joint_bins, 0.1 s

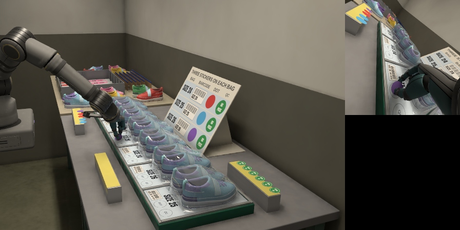R joints 65 48 38 99 28 39 -108, 485 -140 17, 9 9 -99, 67 73 13, 3, tips 13 30 104, 18 56 106, 5 36 60. Torso joints 538. Base. Camera 221 -1393 505, 35 89 -30, 93 -36 1

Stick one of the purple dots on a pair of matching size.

128 128 128 128 128 128 128 9 128 128 128 127 127 128 128 128 128 128 128 128 128
